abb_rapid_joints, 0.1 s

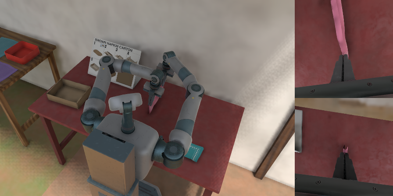R joints 96 -1 -86 54 -83 90 -126, 718 90 896, 0 13 -99, 3 -99 -13, 2. L joints 100 24 -88 115 101 -100 94, 496 81 897, 0 14 -99, 4 -99 -14, 2. Torso joints 549. Base. Camera -619 -412 2158, 64 30 -70, 44 -90 2
T_ROB_R: MoveAbsJ [96.0,-0.8,-85.9,54.1,-83.1,90.3,-126.1], vmax, fine, tool0;
T_ROB_R: g_MoveTo 1.9;
T_ROB_L: MoveAbsJ [99.7,23.6,-87.6,115.0,101.0,-100.0,94.0], vmax, fine, tool0;
T_ROB_L: g_MoveTo 1.9;
Set_torso [549.0];
Set_base [0.0,0.0,0.0];

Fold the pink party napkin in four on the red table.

T_ROB_R: MoveAbsJ [92.9,6.0,-83.2,61.4,-82.1,85.2,-125.9], vmax, fine, tool0;
T_ROB_R: g_MoveTo 0.0;
T_ROB_L: MoveAbsJ [103.2,17.0,-94.5,111.3,102.4,-100.1,95.6], vmax, fine, tool0;
T_ROB_L: g_MoveTo 0.0;
Set_base [-0.2,0.0,0.0];
